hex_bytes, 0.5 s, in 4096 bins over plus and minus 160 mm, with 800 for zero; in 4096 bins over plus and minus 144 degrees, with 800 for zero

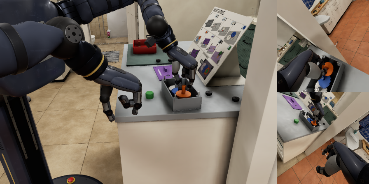R -47 280 449, 0 100 0, 90 0 43, 27, tips 15 17 124, 15 75 125, 6 43 74, -10 41 66, -21 39 59. L 142 336 698, 0 100 0, -89 0 45, 1, tips 15 -37 124, 16 -61 125, 7 -45 63, -10 -42 56, -22 -42 51. Base. Camera 1286, -2 45 89, 100 4 0

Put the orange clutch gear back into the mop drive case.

800800800800800800B90800800800800800800800800800800800800800800800800800800800800800E107F28B781C7FD75981B80080181980180C81F7FA80E80B800800800
